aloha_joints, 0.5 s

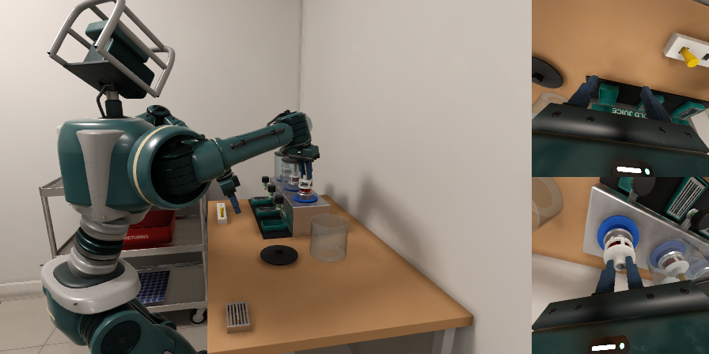R joints 104 19 -106 56 -82 77 -141, 651 -164 216, 24 -2 -97, 6 100 0, 19. L joints 106 22 -119 108 81 -50 51, 454 19 101, 26 -22 -94, 63 78 0, 76. Torso joints 362. Base. Camera -314 -783 504, 74 63 -25, 65 -76 0
[1.844, 0.379, -2.082, 1.884, 1.410, -0.868, 0.890, 0.69, 1.808, 0.338, -1.848, 0.974, -1.432, 1.345, -2.459, 0.18, 0.362, 0.000, 0.000, 0.000]

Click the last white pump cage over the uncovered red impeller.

[1.842, 0.378, -2.082, 1.880, 1.413, -0.868, 0.886, 0.69, 1.767, 0.341, -1.859, 0.983, -1.453, 1.302, -2.447, 0.08, 0.362, 0.000, 0.000, 0.000]
